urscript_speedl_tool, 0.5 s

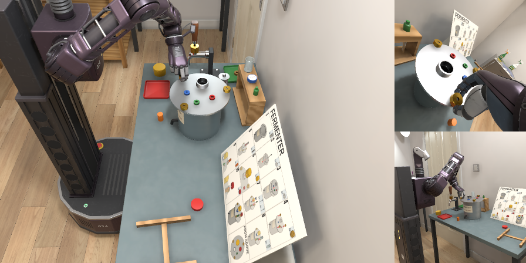R -49 781 931, 0 100 0, 27 0 -96, 19, tips 6 22 104, 20 53 106, 6 54 105, -8 36 47, -18 35 42. Base. Camera 1722, 1 76 65, 100 -1 0

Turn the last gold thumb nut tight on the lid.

speedl(in_tool([0.001, -0.001, -0.004, 0.00, 0.00, -0.20]), a=5)
rq_move(142)
set_thumb([0.009, -0.015, 0.002])
set_index([0.000, 0.018, 0.000])
set_middle([0.000, 0.019, 0.000])
set_ring([0.000, -0.005, 0.013])
set_little([0.001, -0.003, 0.010])
set_base([0.000, 0.000, 0.000])
